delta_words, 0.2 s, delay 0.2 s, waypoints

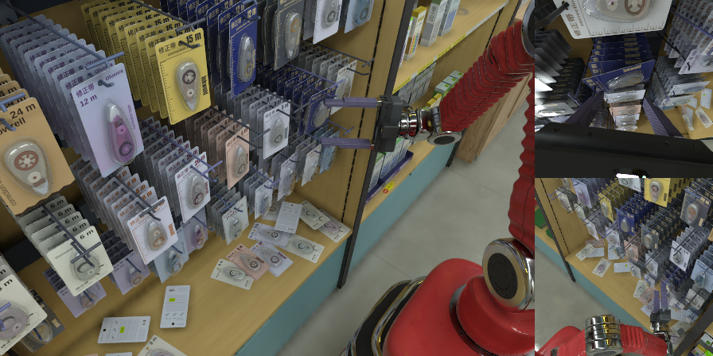R 139 588 777, -100 0 5, -1 98 -20, 91. Camera 1188, -1 71 71, 100 1 0

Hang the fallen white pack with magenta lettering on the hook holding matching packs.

R right 12 down 1 near 7 tipaway 0
